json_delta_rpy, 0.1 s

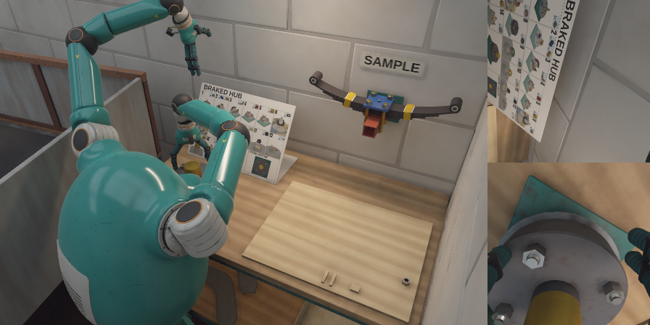R 334 241 118, 0 -1 -100, 94 -33 1, 106, tips 0 -62 146, 12 61 147, -12 61 146. L 518 356 438, 48 10 -87, 76 44 47, 126, tips 0 86 138, 12 -85 140, -12 -86 139. Base. Camera -316 -777 1010, 53 60 -61, 73 -68 -4

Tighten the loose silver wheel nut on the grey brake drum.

{"right": {"position": {"x": -5.7, "y": 1.0, "z": -0.1}, "rotation": {"roll": 0.0, "pitch": 0.0, "yaw": 3.3}, "grip": 0.67, "index": {"index_x": 0.0, "index_y": -1.4, "index_z": 0.0}, "middle": {"middle_x": 0.0, "middle_y": -1.6, "middle_z": 0.0}}}
